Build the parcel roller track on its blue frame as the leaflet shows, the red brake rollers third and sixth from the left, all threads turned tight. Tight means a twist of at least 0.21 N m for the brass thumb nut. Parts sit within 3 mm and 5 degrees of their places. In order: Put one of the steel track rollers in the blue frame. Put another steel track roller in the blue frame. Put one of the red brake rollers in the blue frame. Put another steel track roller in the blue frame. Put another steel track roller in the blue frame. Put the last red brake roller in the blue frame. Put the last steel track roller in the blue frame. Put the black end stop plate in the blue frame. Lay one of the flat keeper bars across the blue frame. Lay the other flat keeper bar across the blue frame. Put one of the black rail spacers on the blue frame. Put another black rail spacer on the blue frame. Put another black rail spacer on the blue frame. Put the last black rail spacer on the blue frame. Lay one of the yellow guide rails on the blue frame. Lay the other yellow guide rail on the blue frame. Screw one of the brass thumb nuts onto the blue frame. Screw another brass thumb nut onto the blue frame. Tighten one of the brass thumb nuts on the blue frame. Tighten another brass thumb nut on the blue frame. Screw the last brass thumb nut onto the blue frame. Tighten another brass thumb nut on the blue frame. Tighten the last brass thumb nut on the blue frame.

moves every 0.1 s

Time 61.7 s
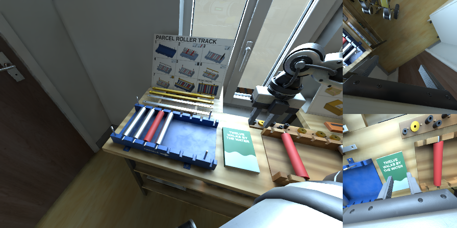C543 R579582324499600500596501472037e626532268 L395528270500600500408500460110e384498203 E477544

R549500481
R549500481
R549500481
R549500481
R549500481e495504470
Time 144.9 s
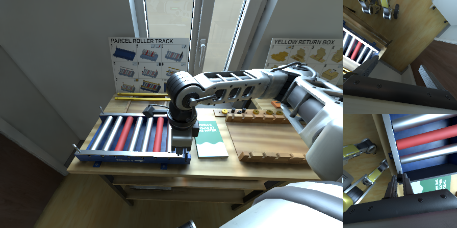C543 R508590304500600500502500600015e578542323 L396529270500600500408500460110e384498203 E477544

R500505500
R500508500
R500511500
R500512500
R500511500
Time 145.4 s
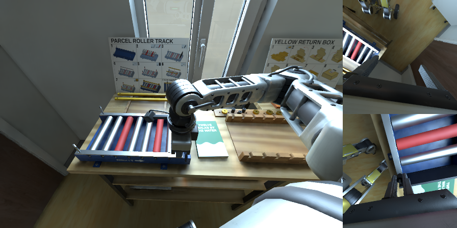C543 R508594304500600500502500600015e578544323 L396529270500600500408500460110e384498203 E477544

R500507500
R500504500
hold
R500501500500500499513
hold
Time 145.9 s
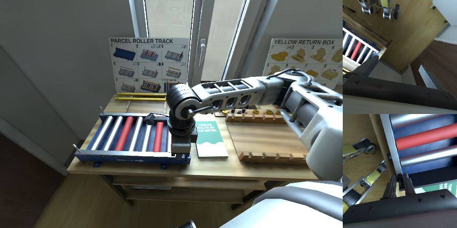C543 R508597304500600500502500600028e578545323 L396529270500600500408500460110e384498203 E477544

hold
hold
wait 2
R500495500
R501489501
R503481502e503488501
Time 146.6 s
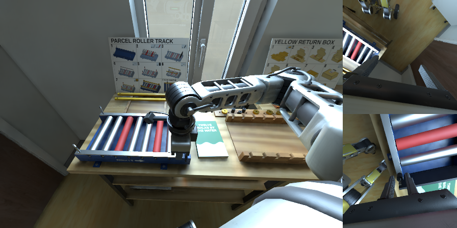C543 R508594304500600500502500600028e578544323 L396529270500600500408500460110e384498203 E477544

R506474504e507482501
R515474511
R524479518499500500500
R533487524
R540496529
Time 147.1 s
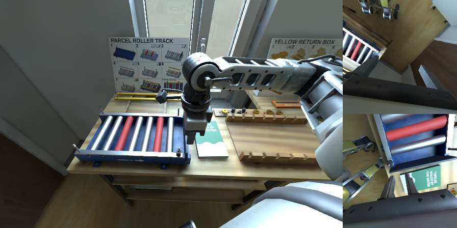C543 R518582312500600500502500600028e590536318 L396529270500600500408500460110e384498203 E477544

R543500530
R543500531
R543500531
R543500531
R543500531
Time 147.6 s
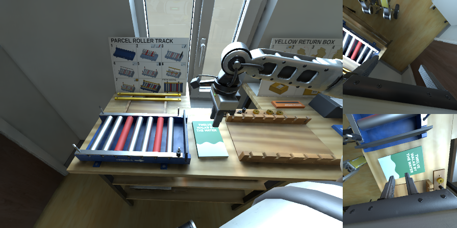C543 R542582329500600499502501600028e609534303 L396529270500600500408500460110e384498203 E477544

R542500531
R542500531
R543500531
R543500531
R542500531
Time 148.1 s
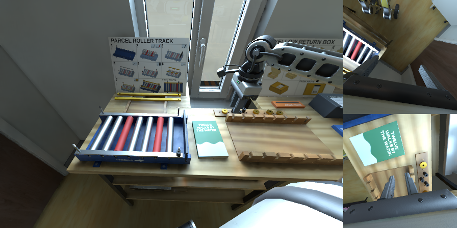C543 R566582347500600499502501600028e615532295 L396529270500600500408500460110e384498203 E477544

R542500531501501500500
R542500531501501500503
R542501531
R539502529
R531506523e495500508
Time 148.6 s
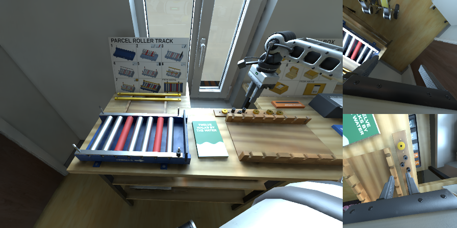C543 R588583364500600499503501600031e614532296 L396529270500600500408500460110e384498203 E477544

R521512516e496499508
R512517509
R505519505
R502520502
R502518501
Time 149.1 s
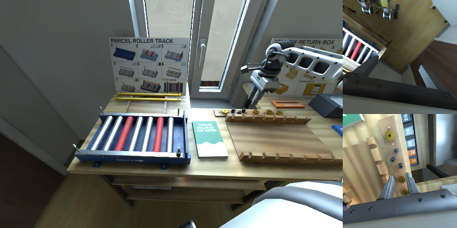C543 R595592369500600500503500600031e612533299 L396529270500600500408500460110e384498203 E477544

R501512501
R500506501
R500502500
R500501500
hold
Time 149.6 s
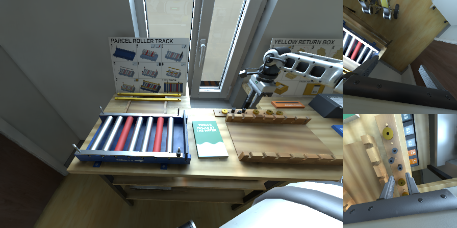C543 R595595369500600500503500600031e612534299 L396529270500600500408500460110e384498203 E477544

hold
hold
R498503501500500500497
R497506501500500500495
R495510501
R494513501
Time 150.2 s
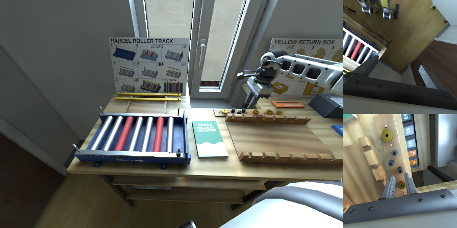C543 R594599369500600500503500600026e612535300 L396529270500600500408500460110e384498203 E477544

R494516502
R496516502
R498514501
R499510500
R499507500
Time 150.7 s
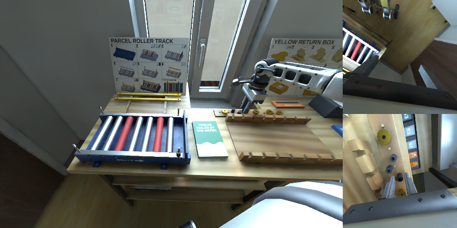C543 R592606370500600500503500600026e610537301 L396529270500600500408500460110e384498203 E477544

R500504500
hold
hold
R500500500500500500474
hold
hold
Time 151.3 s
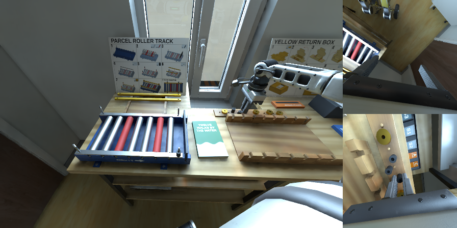C543 R592607370500600500503500600015e610537301 L396529270500600500408500460110e384498203 E477544

hold
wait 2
R500496500
R500491500
R500482500
R499474499
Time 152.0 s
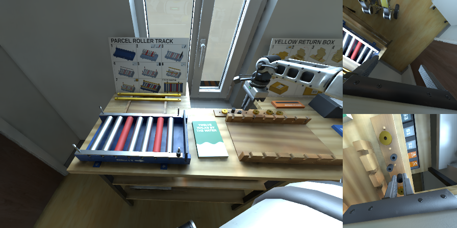C543 R592601370500600500503500600015e610536301 L396529270500600500408500460110e384498203 E477544

R498465497
R498460496
R498459497
R498462497
R499473497
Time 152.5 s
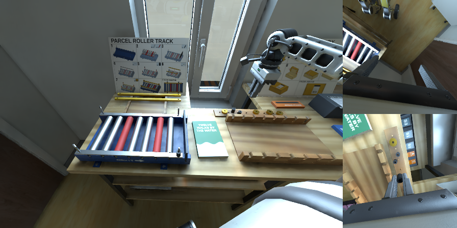C543 R591580368500600500503500600015e612532299 L396529270500600500408500460110e384498203 E477544

R499484498
R499493500
hold
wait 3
B500500501
B500500507
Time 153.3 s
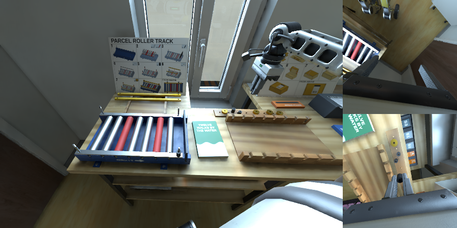C543 R591577368500600500503500600015e612532299 L396529270500600500408500460110e384498203 E477544

B500500519
B500500533
R499500500 L499500499 B500500545
R498500500 B500500555
B500500563
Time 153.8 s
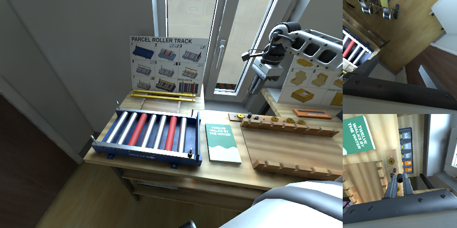C543 R590578368500600500503500600015e612532299 L395529270500600500408500460110e384498202 E477544

R499500500500499500500 L500500499 B500500569
B500500573
B500500573
B500500571
L500500500 B500500567
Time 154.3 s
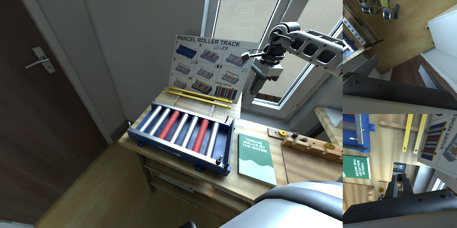C543 R590578368500600500502500600015e612532300 L395529269500600500408500460110e384498202 E477544

B500500560
B500500550
R501500500 B500500539
L501500501 B500500527
R501500500 B500500514
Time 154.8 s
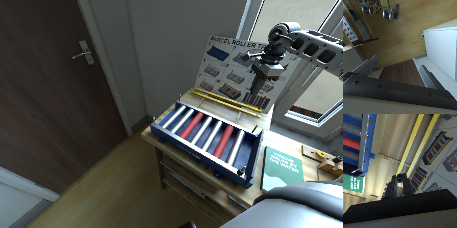C543 R590578368500600500502500600015e612532300 L395529270500600500408500460110e384498202 E477544

R502500499 L501500501
hold
hold
hold
R499500500
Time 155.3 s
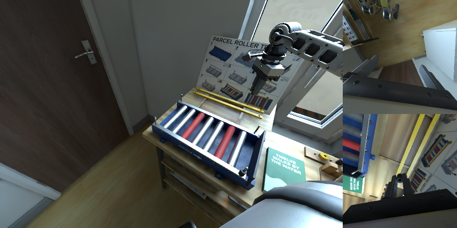C543 R591578368500600500502500600015e612532299 L396529270500600500408500460110e384498203 E477544

R493500498500501500500
R484500496500503500500
R472500493500505500500
R461501490500506500500
R454501488500507500500
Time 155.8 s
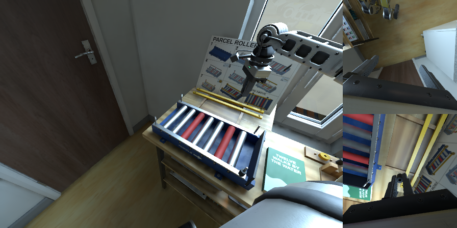C543 R577578364500600500510500599015e611532300 L396529270500600500408500460110e384498203 E477544

R450501487500508500500
R450501486499509500500
R450501486499509501500
R450501487500508501500
R450501487500508500500
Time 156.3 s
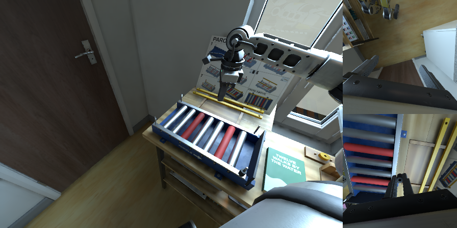C543 R549578356500600500526500597015e604534308 L396529270500600500408500460110e384498203 E477544

R450501487500508500500e477501520
R450501487500508500500
R450501487500509500500
R450501487500509501500
R450501487500508501500
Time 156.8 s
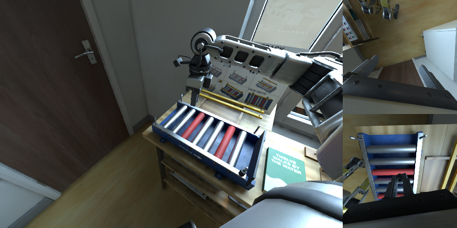C543 R521579348500600500541500591015e589536319 L396529270500600500408500460110e384498203 E477544

R450501487500508500500
R450501487500509500500
R451502487500508500500
R453502487500508500500
R457503488500507501500
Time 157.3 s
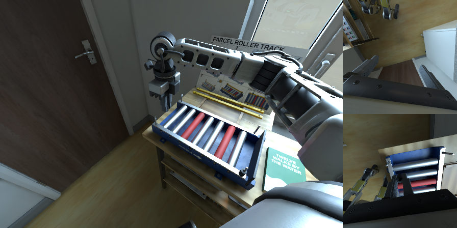C543 R495580341501600500555500584015e566538327 L396529270500600500408500460110e384498203 E477544

R466506491500505501500
R477509494500503500500
R488508497
R495505499
hold
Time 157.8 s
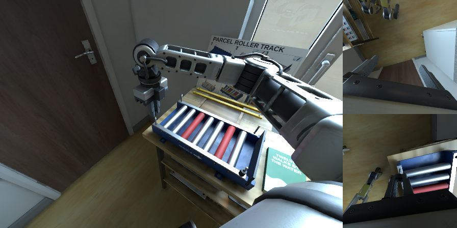C543 R486583338500600500558500581015e556539328 L396529270500600500408500460110e384498203 E477544

R500501500
hold
hold
R500500500
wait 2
R500501500
R500502499
R500504499
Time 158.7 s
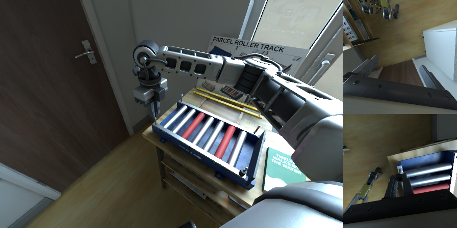C543 R486584338500600500558500582015e556540328 L396529270500600500408500460110e384498203 E477544

R500506500
R500508500
R501509500
R500509500
R500507500
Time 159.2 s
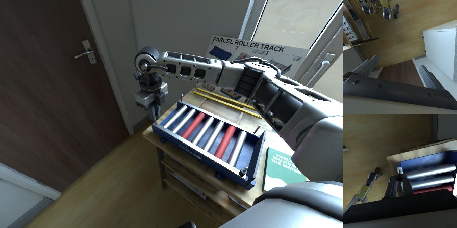C543 R486588338500600500558500582015e557541327 L396529270500600500408500460110e384498203 E477544

R500505500
R500504500
R500504500500500500500
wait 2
R500503500
R500501500
R500499500
R500497500
R500498500
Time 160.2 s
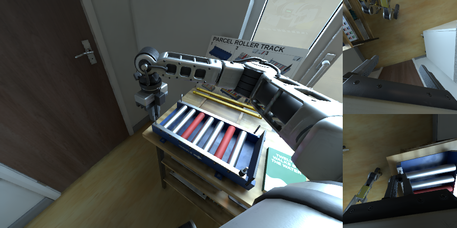C543 R486588338500600500558500582015e557541327 L396529270500600500408500460110e384498203 E477544

hold
R500503500
R500505500
R500504499
R501504500
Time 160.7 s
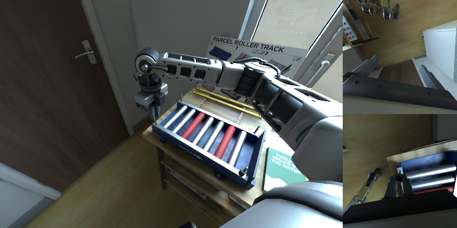C543 R486588338500600500558500582015e557542328 L396529270500600500408500460110e384498203 E477544

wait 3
R500503500
R500501500
R500499500
R500497500
hold
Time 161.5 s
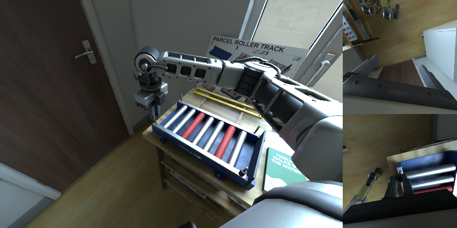C543 R486587338500600500558500582015e557541327 L396529270500600500408500460110e384498203 E477544

R499500501
R499504501
R499505501
R499504501
R499504501
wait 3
R499503501
R499501501
R499499501
